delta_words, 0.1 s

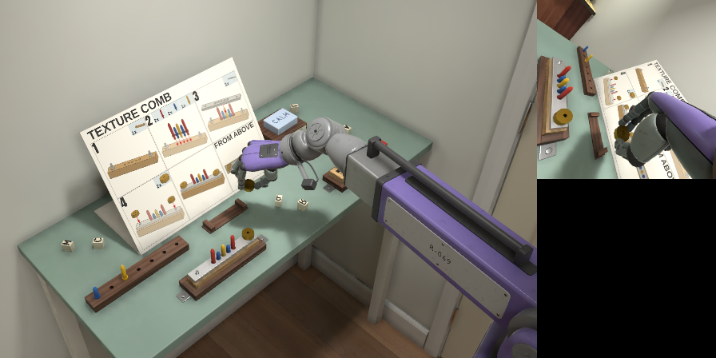R -41 905 968, -24 94 25, -97 -26 2, 20, tips 14 28 121, 24 63 123, 6 63 123, -8 29 64, -17 31 57. Base. Camera 1030, 0 68 74, 100 0 0

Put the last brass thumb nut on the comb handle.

R left 31 down 1 near 52 ccw 5 close 14t501514495i499493498m500493497r500500499l501500501
